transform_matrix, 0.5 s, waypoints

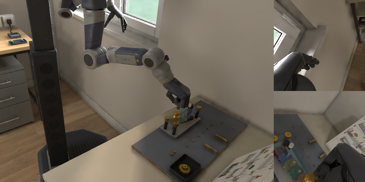R 343 -536 137, 5 -3 -100, 74 -67 6, 0, tips 22 44 81, 17 47 124, 6 43 74, -10 40 66, -23 39 60. L 315 177 253, -16 6 -98, -92 34 17, 96, tips 15 12 123, 21 -106 124, 4 -106 125, -13 -107 122, -28 -104 102. Base. Camera -163 -1142 671, 39 76 -53, 91 -41 8
right matrix: 0.674 0.737 0.055 0.343 0.739 -0.674 -0.026 -0.536 0.018 0.058 -0.998 0.137; gripper: 0.000; thumb: 0.022 0.044 0.081; index: 0.017 0.047 0.124; middle: 0.006 0.043 0.074; ring: -0.010 0.040 0.066; little: -0.023 0.039 0.060
left matrix: -0.343 -0.925 -0.165 0.315 -0.939 0.338 0.059 0.177 0.001 0.175 -0.985 0.253; gripper: 0.096; thumb: 0.015 0.012 0.123; index: 0.021 -0.106 0.124; middle: 0.004 -0.106 0.125; ring: -0.013 -0.107 0.122; little: -0.028 -0.104 0.102
base: 0.000 0.000 0.000

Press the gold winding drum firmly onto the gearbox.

right matrix: 0.548 0.771 0.325 0.339 0.832 -0.543 -0.113 -0.537 0.089 0.332 -0.939 0.137; thumb: 0.021 0.044 0.080; index: 0.017 0.049 0.124; little: -0.022 0.039 0.059
left matrix: -0.343 -0.925 -0.164 0.314 -0.939 0.338 0.059 0.178 0.001 0.174 -0.985 0.253
